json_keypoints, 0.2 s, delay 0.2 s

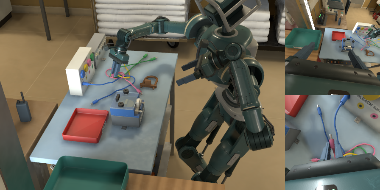R 493 -302 96, 35 17 -92, 42 -91 0, 14. L 315 252 402, 78 -35 -51, -47 -88 -12, 110. Base. Camera 718 1364 1189, -17 -78 -60, -97 25 -4
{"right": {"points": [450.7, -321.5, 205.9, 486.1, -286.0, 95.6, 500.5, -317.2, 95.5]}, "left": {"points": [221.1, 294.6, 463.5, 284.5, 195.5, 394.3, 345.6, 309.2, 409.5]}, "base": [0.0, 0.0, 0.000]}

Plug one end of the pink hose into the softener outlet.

{"right": {"points": [473.8, -345.2, 197.3, 525.6, -344.8, 88.5, 521.7, -364.8, 88.5]}, "left": {"points": [221.2, 294.5, 463.5, 284.6, 195.5, 394.3, 345.7, 309.3, 409.5]}, "base": [-0.1, 0.0, 0.000]}
